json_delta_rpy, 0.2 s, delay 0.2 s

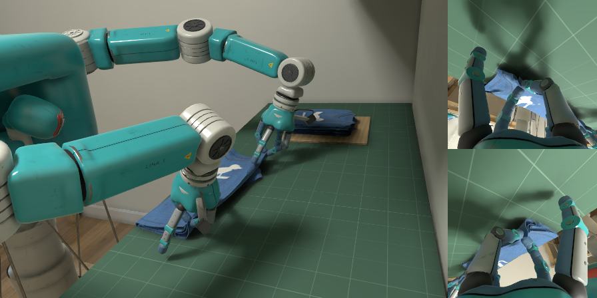R 445 -24 37, -35 25 -90, -88 25 41, 0, tips 0 -6 119, 76 0 122, 0 6 119, -84 0 118. L 534 292 43, -38 -3 -92, 90 -24 -36, 0, tips 0 7 120, 76 0 122, 0 -5 118, -75 0 122. Base. Camera 700 -524 393, -30 88 -37, 95 28 -11

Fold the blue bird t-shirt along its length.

{"right": {"position": {"x": 6.5, "y": -1.8, "z": -1.4}, "rotation": {"roll": -0.4, "pitch": -0.5, "yaw": 0.0}}, "left": {"position": {"x": 6.9, "y": -2.3, "z": -2.3}, "rotation": {"roll": -0.2, "pitch": -1.3, "yaw": -0.2}}}
